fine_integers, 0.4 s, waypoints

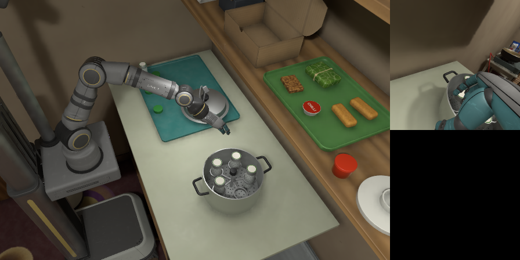R 592 -161 1005, 40 16 -90, 37 -93 0, 35, tips 12 6 104, 13 72 105, 6 37 62. Base. Camera 192 -879 1952, 24 60 -76, 93 -38 -1
59212,-16083,100463,-29349,-5603,-6627,3514,1243,635,10426,1282,7159,10532,568,3659,6240,0,0,0

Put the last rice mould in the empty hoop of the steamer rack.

55148,-626,100751,-28622,-7863,-6155,3532,1205,707,10430,1288,7221,10530,569,3660,6194,-12,-3,3
